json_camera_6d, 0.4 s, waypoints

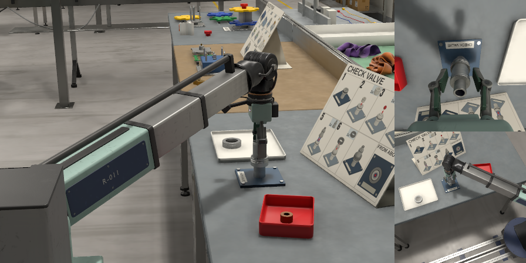R 167 47 1760, 2 95 30, -6 -30 95, 54. Base. Camera 673, -2 -95 -31
{"arm": {"position": [0.167, 0.047, 1.760], "rotation": [-0.998, 0.041, -0.055, -0.065, -0.296, 0.953], "gripper": 0.054}, "base": [0.000, 0.000, 0.000]}

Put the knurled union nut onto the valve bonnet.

{"arm": {"position": [0.167, 0.034, 1.756], "rotation": [-0.998, 0.041, -0.055, -0.065, -0.299, 0.952], "gripper": 0.054}, "base": [0.000, 0.000, 0.000]}
